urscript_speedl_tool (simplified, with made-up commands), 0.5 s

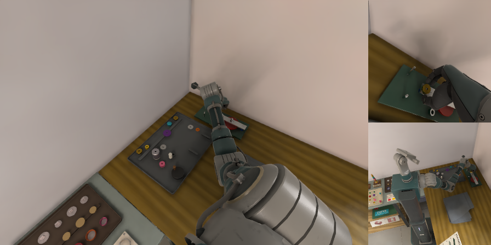R 169 625 641, 0 100 0, 68 0 74, 33, tips 16 23 125, 24 70 125, 6 71 125, -10 40 60, -21 39 54. Base. Head -46 48. Camera 683, 0 75 67, 100 0 0

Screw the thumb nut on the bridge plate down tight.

speedl(in_tool([0.002, 0.000, 0.000, -0.01, 0.00, -1.91]), a=5)
rq_move(166)
set_thumb([-0.002, 0.003, 0.000])
set_index([0.000, 0.000, 0.000])
set_middle([0.000, 0.000, 0.000])
set_ring([0.000, 0.000, 0.010])
set_little([0.000, 0.000, 0.005])
set_base([0.000, 0.000, 0.000])
set_head([0.00, 0.00])
